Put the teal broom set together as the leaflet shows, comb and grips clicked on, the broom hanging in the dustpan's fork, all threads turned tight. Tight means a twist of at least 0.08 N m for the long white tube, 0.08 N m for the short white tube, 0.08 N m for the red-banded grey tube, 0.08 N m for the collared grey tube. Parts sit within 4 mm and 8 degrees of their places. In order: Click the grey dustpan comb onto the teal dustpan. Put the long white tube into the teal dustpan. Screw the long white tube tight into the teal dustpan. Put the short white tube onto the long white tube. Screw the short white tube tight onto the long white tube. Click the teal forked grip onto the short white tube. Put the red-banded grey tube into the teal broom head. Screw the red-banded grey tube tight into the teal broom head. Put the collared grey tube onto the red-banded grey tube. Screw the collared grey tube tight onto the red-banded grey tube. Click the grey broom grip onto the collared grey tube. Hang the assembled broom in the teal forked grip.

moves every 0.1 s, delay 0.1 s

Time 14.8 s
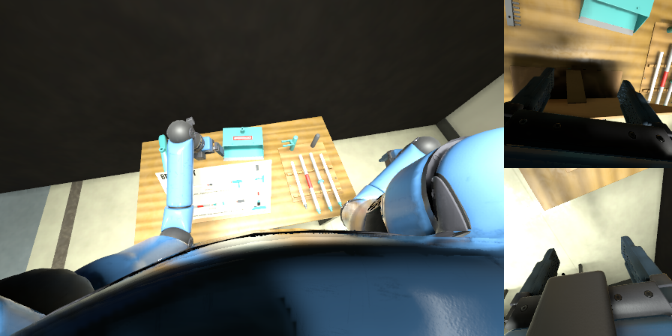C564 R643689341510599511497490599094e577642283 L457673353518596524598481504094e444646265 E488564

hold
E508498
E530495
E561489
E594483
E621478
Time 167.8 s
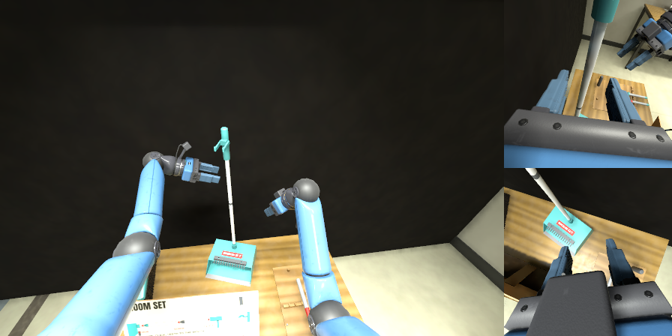C534 R520640386469582548581497558052e546641295 L466614408591537518519500402056e428609321 E500534

R500521500e500521500 L500522500e500522499
R500520500e500521500 L500521500e500522499
R500521499e500521500 L500521500e500522499
R500521499e500521500 L500520499e500522500
R500521500e500521500 L500520499e500522499
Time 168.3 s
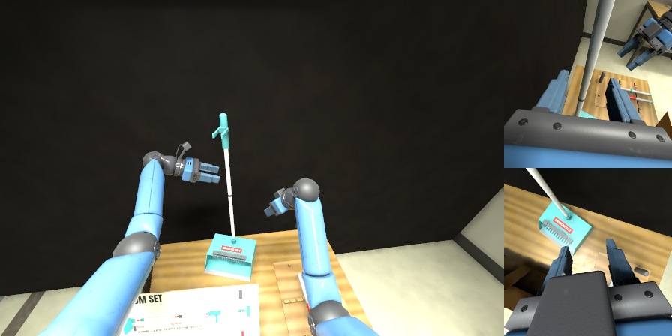C534 R520640385469582548581497558052e546641295 L466614408591537518519500402056e428609321 E500534

R500520500e500521500 L500520500e500521500
R500518500e499520501 L500519500e500521500
R500515500e499519503 L500515500e500520500
R500509500e499512502 L500508500e500513500
hold
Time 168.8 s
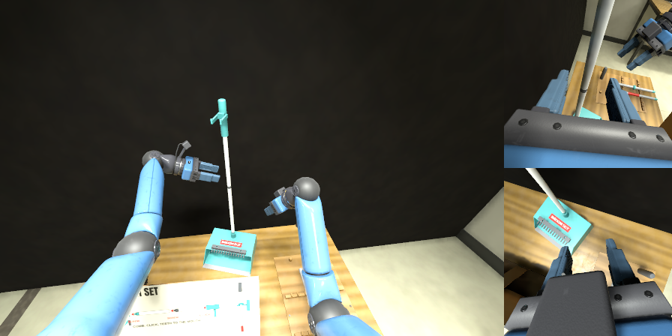C534 R520638385469582548581497558052e546640296 L466612408591537518519500402056e428609321 E500534

R500499499
hold
hold
hold
R505509497500502500494
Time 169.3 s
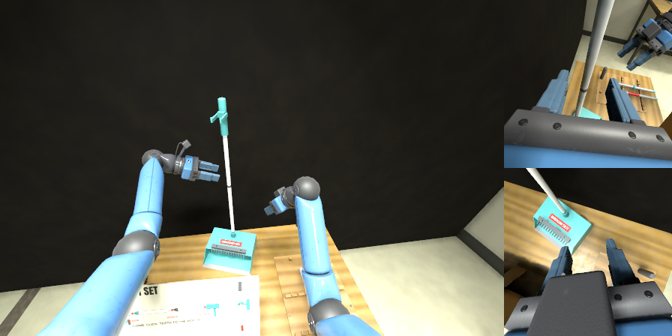C534 R520638386469582548581497558052e546640296 L466612408591537518519500402056e428609321 E500534

R510520493499504500500
R516531490499506500500 L501500499
R520539487498507500500
R524546484498508500500
R526549483498509500500
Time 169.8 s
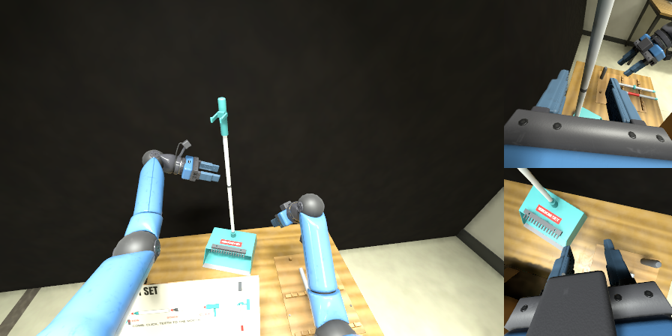C534 R529657380474584549588499548046e549649283 L466612408591537518519500402056e428609321 E500534

R526550482498510500500
R526550481498510500500
R526550481498510500500
R527550481499510499500
R527550480499510499500
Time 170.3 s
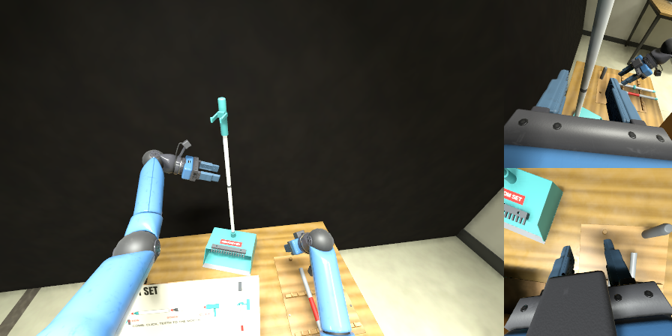C534 R544685369484585550595500531046e553656263 L466612408591537518519500402056e428609321 E500534

R526549480499510500500
R524547482499509500500
R522545485499508499500
R517540491499507499500
R511532497500505499500
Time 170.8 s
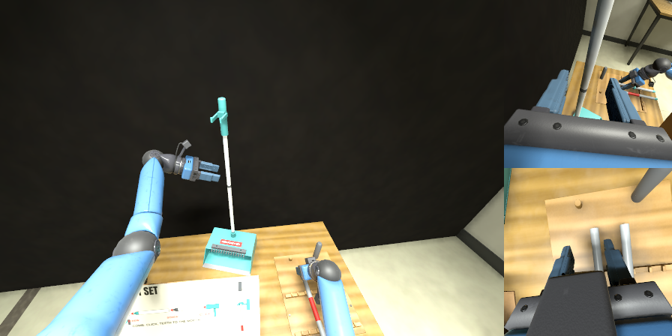C534 R556711361492586550599500515046e554659252 L466612408591537518519500402056e428609321 E500534

R506522501
R502514503500501500500
R500506503
hold
hold
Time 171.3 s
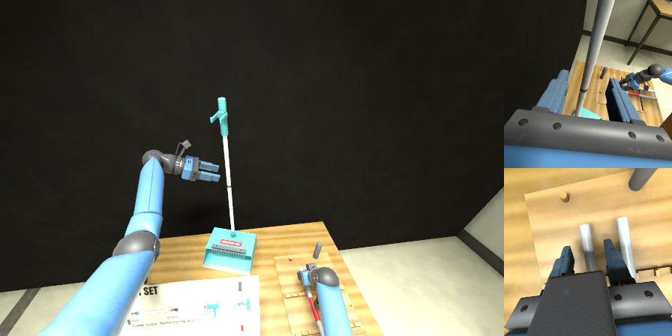C534 R558718362494586550599500512046e554658253 L466612408591537518519500402056e428609321 E500534

R499503502
R499508504
R499511506
R499512508500499500500
R499512507
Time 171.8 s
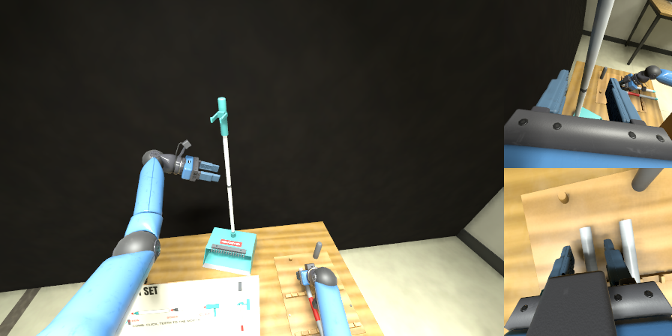C534 R557722364494586550599500513046e554658257 L466612408591537518519500402056e428609321 E500534

R499511506
R499508505
R499506503
hold
R500500501
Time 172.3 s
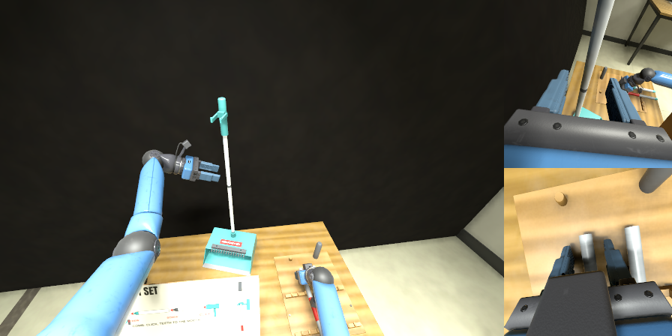C534 R557727367494586550599500513046e554657260 L466612408591537518519500402056e428609321 E500534

R500500500500500500460
R500500500500500500460
R500500500500500500460
R500499500
R500499500500500500465
hold
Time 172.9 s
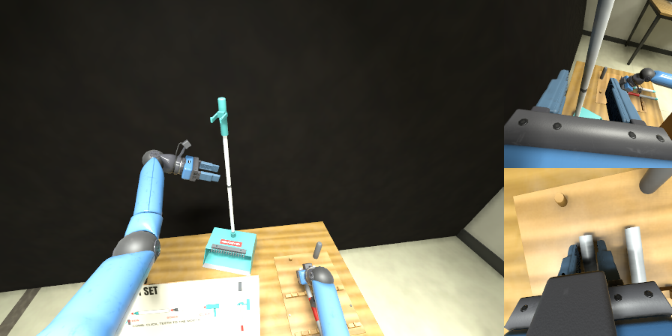C534 R557727367494586550599500513018e554657260 L466612408591537518519500402056e428609321 E500534

hold
hold
R500492499 L499506498500497502500
R499482500500500501500 L499513495499494504500
R495472502499498502500 L500520492497490506500
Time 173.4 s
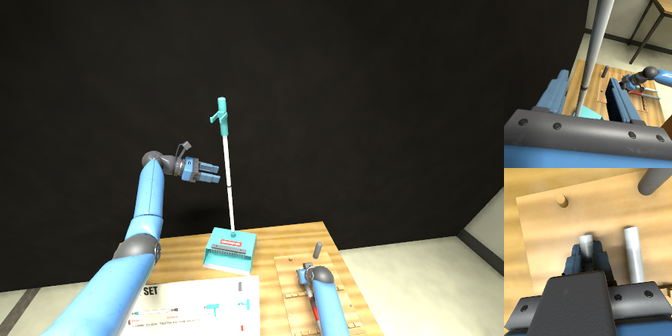C534 R556723367493586550599500513018e554657259 L466615407589540521523500403056e429613319 E500534

R490463505498494504500 L500527490497486509500
R482455509497488507500 L503534486497483510500
R474449512497483510500 L506538483497481510500
R467445513498477512500 L508539482498481510500
R463443513499472514500 L510536483499483509500
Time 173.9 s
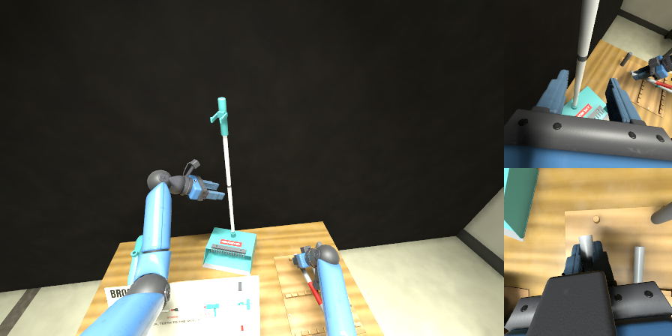C534 R545698372469585542591515538018e555655268 L468634399569557545554502416056e437636301 E500534

R463441512501469514500 L509529487499487506500
R464438511503468514500 L507522491500491503500
R465437509505468513500 L504512495
R467437508508468513500 L501504498500499501500
R470440506509469513500
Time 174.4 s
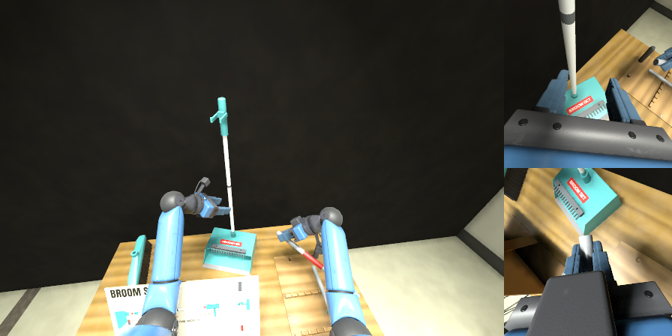C534 R525664378431570517548528583018e558644291 L471644395558561554565506424056e442644291 E500534

R475445504509473512500
R481456502507479510500
R487469501505486507500
R494483501503493504500
hold
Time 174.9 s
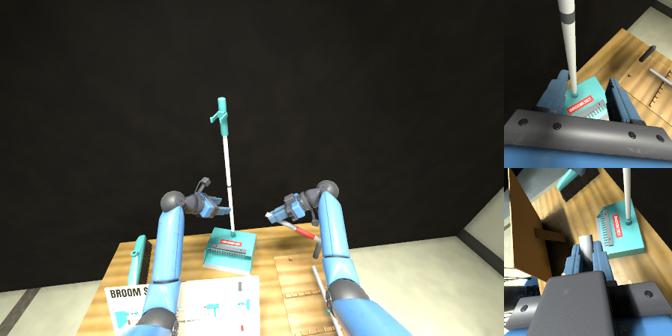C534 R516644379418558498513522597018e558634303 L471644395558561554565506424056e442644291 E500534

hold
R500500500
L500499500
B500507506
B500518516
B499530527
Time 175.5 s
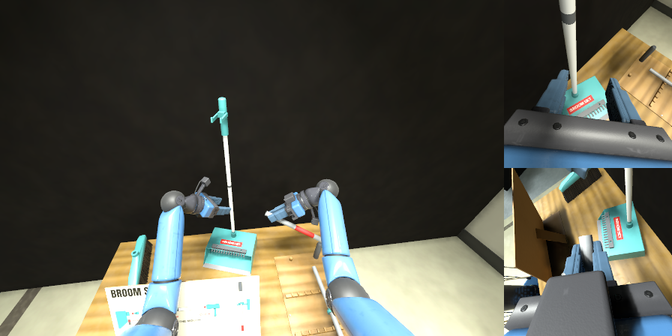C534 R515644379417556498513522597018e554634304 L470644395557562554565506424056e438644291 E500534

B499541537
B498550545
B497555550
B497558553
B497558553
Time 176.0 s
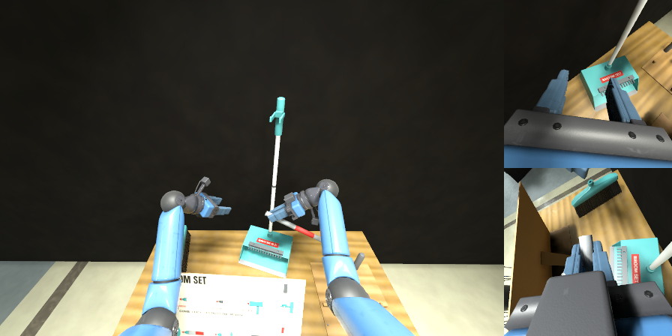C535 R516644379418557498513522597018e553634305 L471644394558561554565505424056e437644290 E500534

B497556552
B498551548
B499544540
B499534531
B499522521
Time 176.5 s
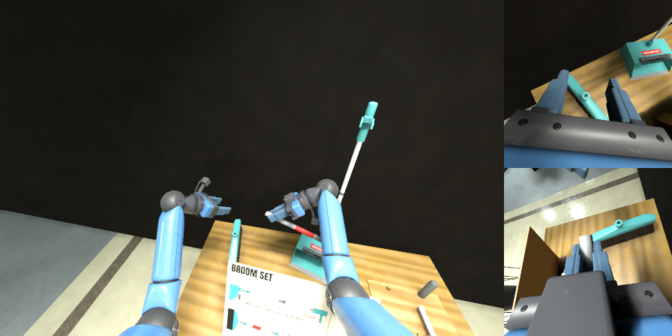C534 R517644379418557498513522597018e557634304 L471644395558561554565505424056e441644291 E500534

B500510510
hold
hold
hold
hold
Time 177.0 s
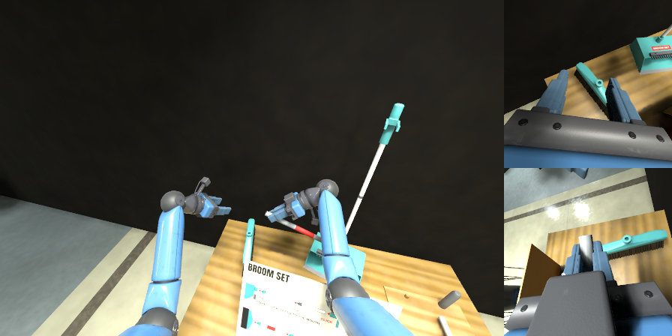C534 R516644379418557498513522597018e557634304 L471644395558561554565506424056e441644291 E500534

hold
hold
hold
hold
hold
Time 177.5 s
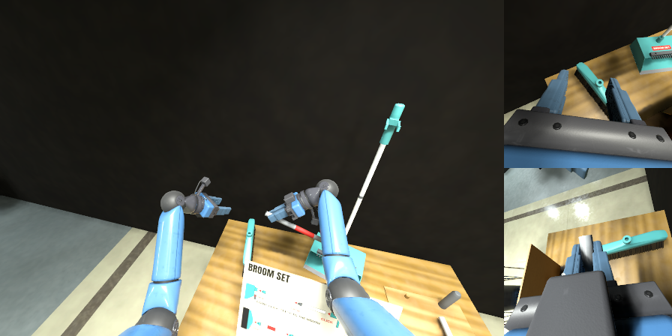C534 R516644379418557498513522597018e558634304 L471644395558561554565506424056e442644292 E500534

R494493504503499505500 L504510498500498499500
R488486508506499510500 L509521497501495497500
R483479513509499516500 L514533496502492496500
R479472517512499521500 L518542495503490496500
R477468519513500524500 L522550493503490495500
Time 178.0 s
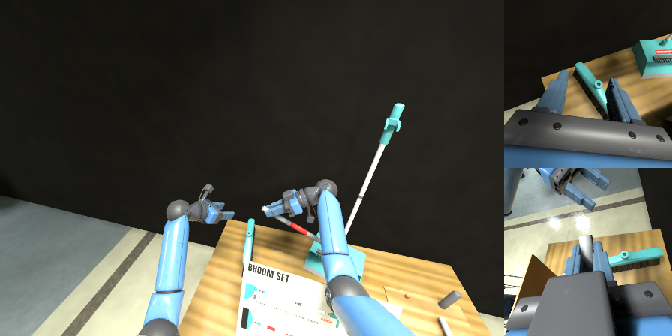C534 R511638383410544501508515599018e558633305 L475653394556558559570504429056e444648285 E500534

R476466520513502526500 L523553492503489494500
R477464520512505527500 L521551491504489495500
R480463520510507527500 L519547491504490496500
R483465519508508527500 L515537493503492496500
R485468516507509526500 L510525496502494497500
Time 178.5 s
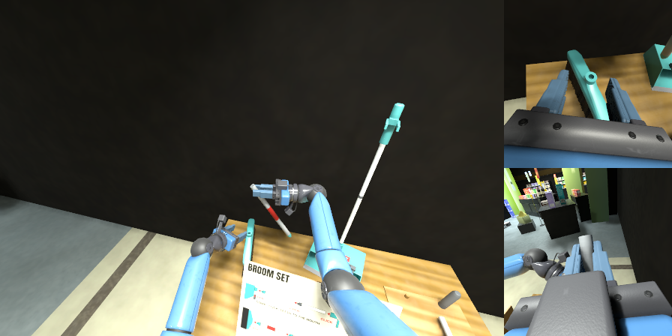C534 R498617395401490512513495599018e554630308 L487683389547549573584500446056e449656266 E500534

R489474512505510524500 L505513498501497499500
R492482508502511522500
R496490504500509517500
R499494501499506512500
R499498500499503506500
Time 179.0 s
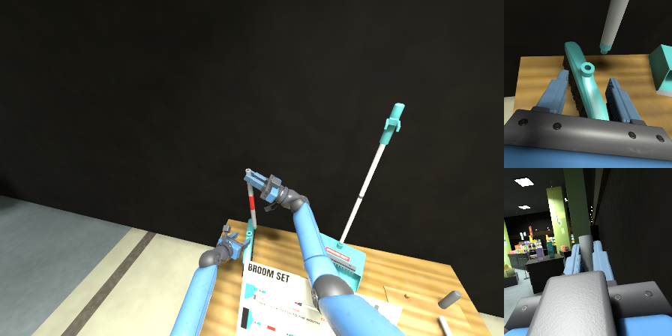C534 R494607400416453527532498595018e548634304 L489688388545547576586500449056e449656265 E500534

hold
hold
hold
hold
R500500499 L503503504
R500502500500500501500 L506506509
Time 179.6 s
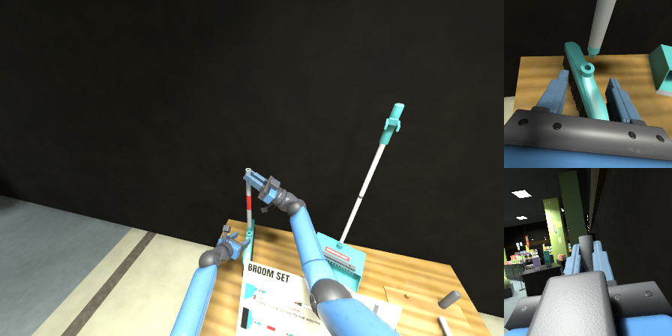C534 R494607400418450529533499594018e548634303 L489688389545547576586500449056e449656266 E500534

R500505500 L509509514
R500506500 L510512518
R500507500 L510510518501500500500
R500506500 L510508516
R500505499 L508505513
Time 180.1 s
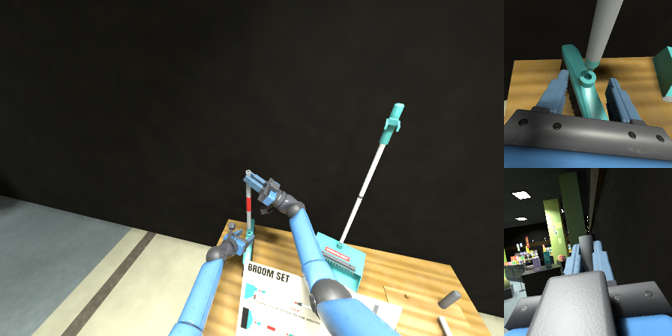C534 R494610400419449529534500594018e548634303 L494693396545547576586500449056e452653274 E500534

R500503499 L507503511
L505502508
L504501506
L502501503
hold
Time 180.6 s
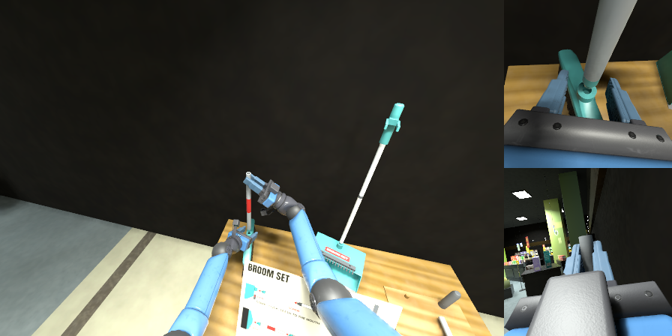C534 R494611400419449529533500594018e548634304 L498695403545546576586500449056e454649282 E500534

hold
L500499500500500501460
L500499500500500501460
L500499500500500500460
hold
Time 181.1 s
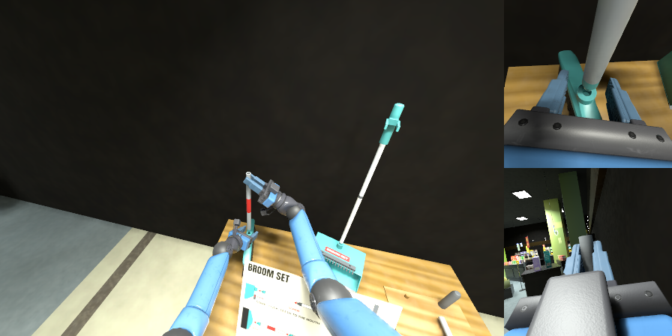C534 R494611400419449529533500594018e548634304 L498695403545547576586501449056e454649282 E500534

L500500499500500500460
L500500499500500500473
hold
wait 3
R500501500
R500503500
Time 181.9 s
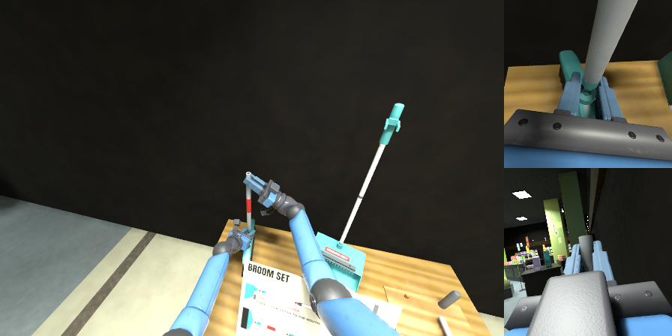C534 R494611400419449529533500594018e548634304 L498695403545547576586501449025e454649282 E500534

R500503500
R500504500
R500504499
R500504499
R500505500
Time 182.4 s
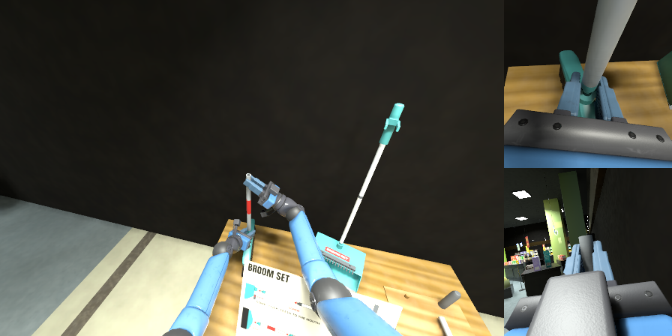C534 R494614400419449529534500594018e548634304 L498695403545547576586501449025e454649282 E500534

R500505500
R500504500
R500504500
R500506500
R500500500 L500500500
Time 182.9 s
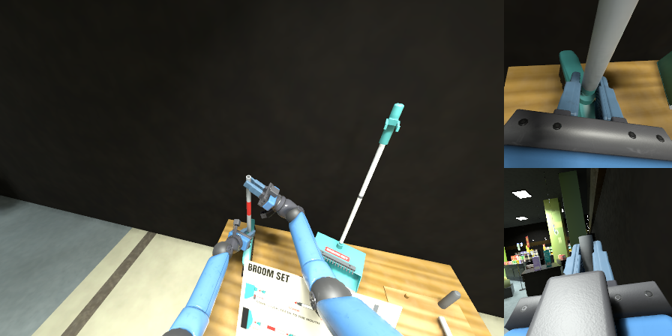C534 R494615400419449529533500594018e548633305 L498695403545547576586501449025e454649282 E500534

hold
hold
hold
hold
hold
R500500500500500500519
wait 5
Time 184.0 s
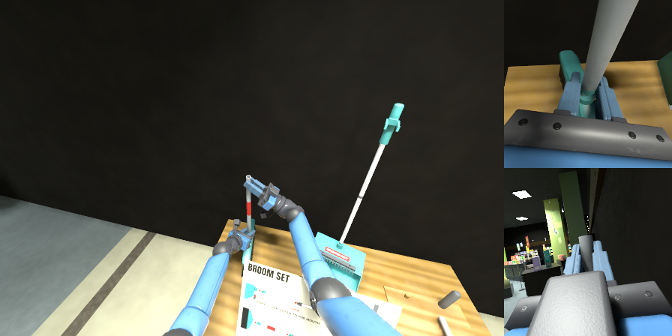C534 R494615400419449529533500594018e548633304 L498695403545547576586501449025e454649282 E500534

hold
hold
R500500500500500499500
R499500501498500495500
R498500501496500491500
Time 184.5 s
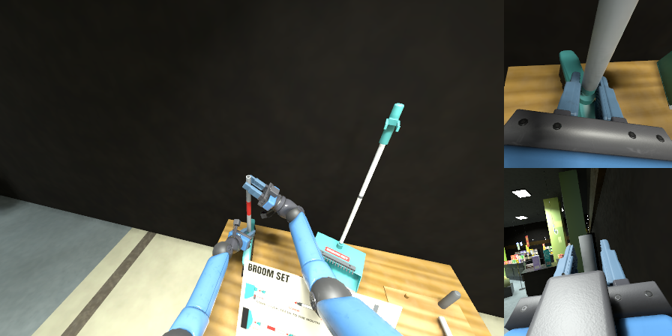C534 R493615400417452529533500594037e548634304 L498695403545547576586501449025e454649282 E500534

R497500500495500485500
R496501501493500479500
R496501502491500476500
R496502501491500474500
R497503501490500472500
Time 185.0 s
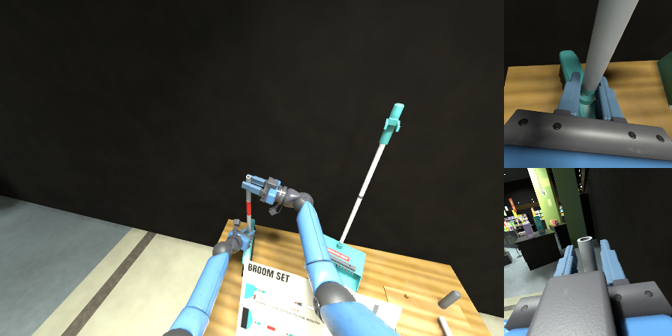C534 R491616401406492533533500594037e550635303 L498695403545547576586501449025e454649282 E500534

R498505502490500471500
R498507501490500471500
R498507501490501471500
R499507501490501471500
R501507500489500471500
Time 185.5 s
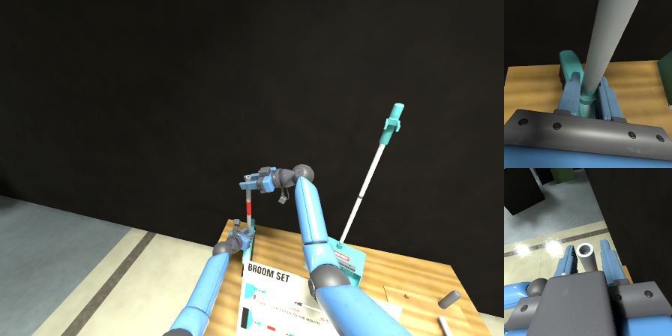C534 R490619401418548530534500594037e546625312 L498695403545547576586501449025e454649282 E500534

R502507499489500471500
R503505499490500471500
R504504498490500471500
R505504498490500471500
R506504498490500472500
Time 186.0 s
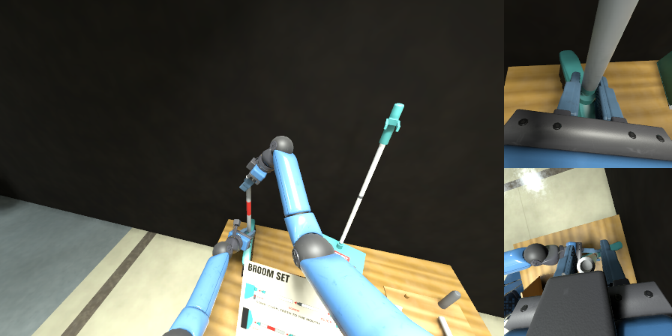C534 R492622401452586517534500594037e537610320 L498695403545547576586501449025e454649282 E500534

R506502498490500473500
R506501498492500476500
R505500498493499480500
R504500498495500486500
R502499499498500491500
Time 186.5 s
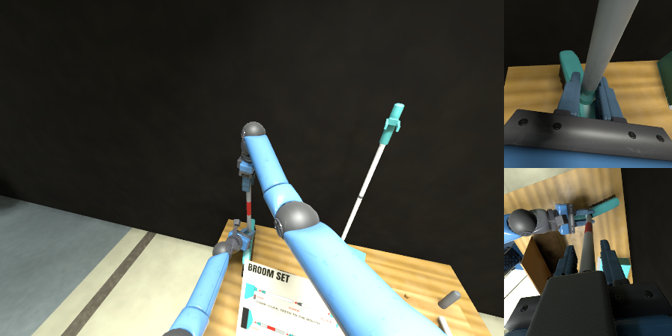C534 R495623399495600501534501594037e524584326 L498695403545547576586501449025e454649282 E500534

R501500499499500495500
R500500500
hold
hold
R500499500500500500463
hold
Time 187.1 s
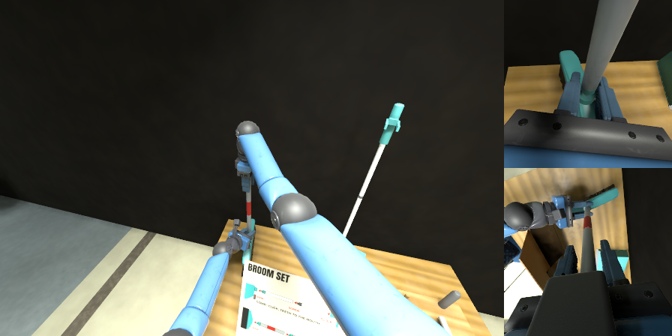C534 R496624399500600500534500594037e522581326 L498695403545547576586501449025e454649282 E500534

hold
hold
hold
hold
R500500500500504500500
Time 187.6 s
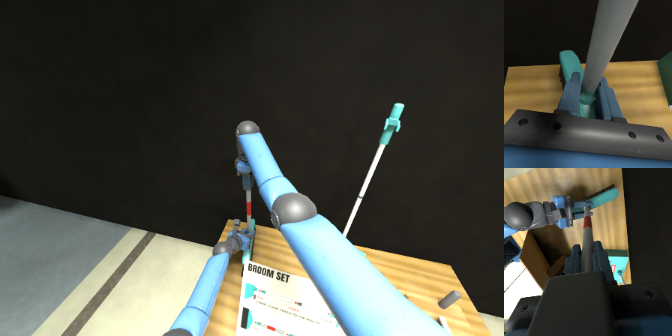C534 R496623399500600500534500594018e522581326 L498695403545547576586501449025e454649282 E500534

R500500500500523500500
R500500500500544500500
R500500500500552500500
R500500500500554500500
R500500500500555500500
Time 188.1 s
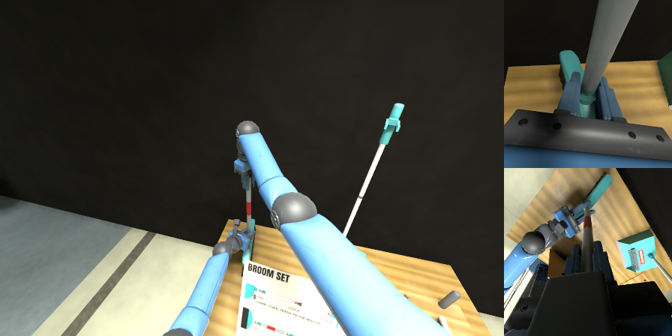C534 R496623399500600500585500553018e522581326 L498695403545547576586501449025e454649282 E500534

R500500500500555500500
R500500500500554500500
R500500500500554500500
R500500500500555500500
R500500500500555500500
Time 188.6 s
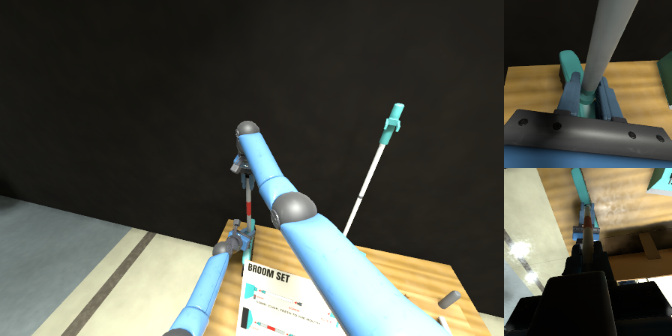C534 R496624399500600500593500463018e522580326 L498695403545547576586501449025e454649282 E500534

R500500500500554500500
R500500500500554500500
R500500500500554500500
R500500500500555500500
R500500500500555500500
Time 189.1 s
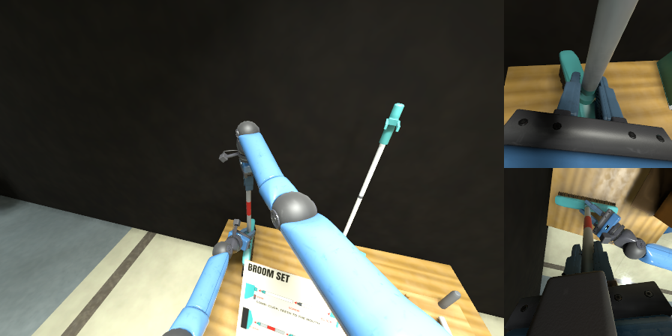C534 R496624399500600500514500401018e522580326 L498695403545547576586500449025e454649282 E500534

R500500500500554500500
R500500500500554500500
R500500500500551500512
R500500500500532500500
hold
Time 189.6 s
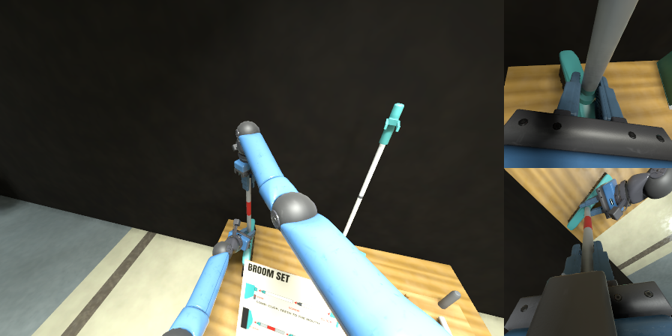C534 R496624399500600500419500441021e522581326 L498695403545547576586501449025e454649282 E500534

hold
R500500499500496500500
R500500499500475500500
R500500500500453500500
R500500500500444500500
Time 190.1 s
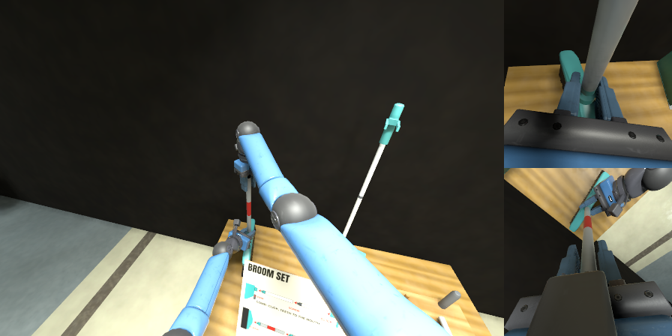C534 R496624399500600500434500424030e522581326 L498695403545547576586501449025e454649282 E500534

R500500500500442500500
R500500500500442500500
R500499500500442500500
R500499500500442500500
R500500500500443500500
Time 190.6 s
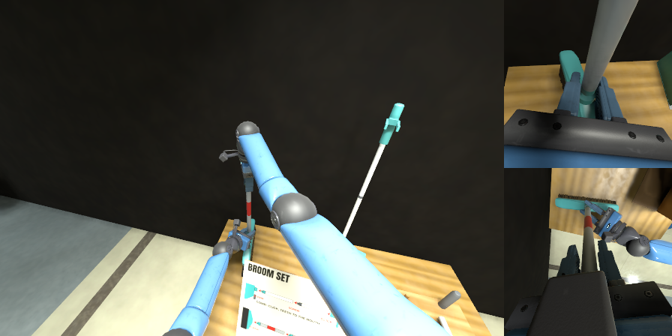C534 R496624399500600500539500408030e522581326 L498695403545547576586501449025e454649282 E500534

R500500499500443500500
R500500499500442500500
R500500500500442500500
R500500500500442500500
R500499500500442500500
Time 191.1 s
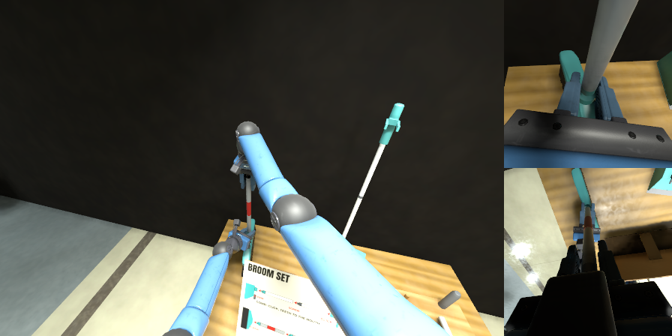C534 R496624399500600500600500494030e522582326 L498695403545547576586501449025e454649282 E500534

R500500500500442500500
R500500500500442500500
R500499500500442500500
R500499500500442499500
R500500500500442499500
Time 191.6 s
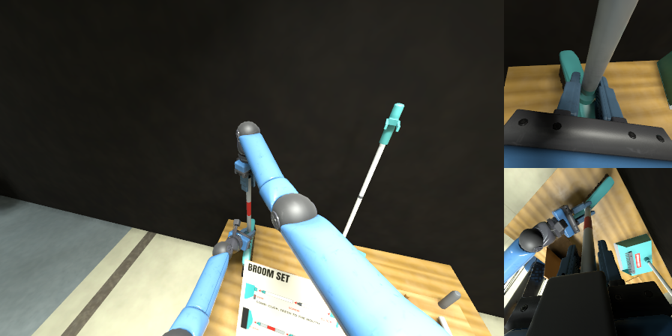C534 R496624399500600500549500587030e522581326 L498695403545547576586501449025e454649282 E500534

R500500499500442500500
R500499499500442500500
R501500500500442500500
R500500500500442500500
R500500500500443500500
